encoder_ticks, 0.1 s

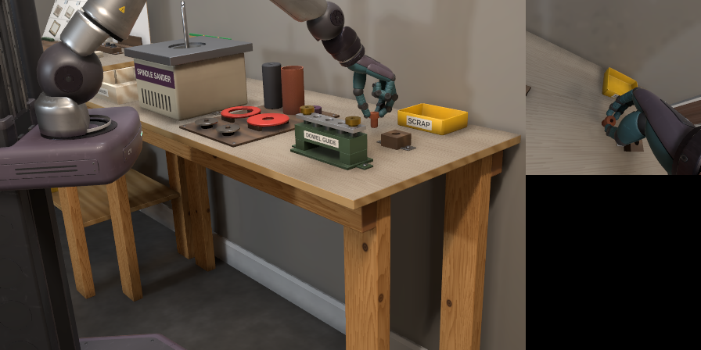R joints -12 42 10 87 -24 16 21, 646 209 52, 0 0 -100, 96 29 0, 14, tips 15 32 124, 24 61 125, 6 62 125, -10 41 57, -21 41 53. Torso joints 559. Base. Camera 411 -1158 421, -1 94 -34, 100 -1 -6
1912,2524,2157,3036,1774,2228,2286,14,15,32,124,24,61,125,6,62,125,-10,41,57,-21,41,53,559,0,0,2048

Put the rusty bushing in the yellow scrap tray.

1935,2532,2195,2964,1784,2297,2256,0,17,50,118,22,52,122,6,55,122,-11,42,56,-21,41,51,559,0,0,2048
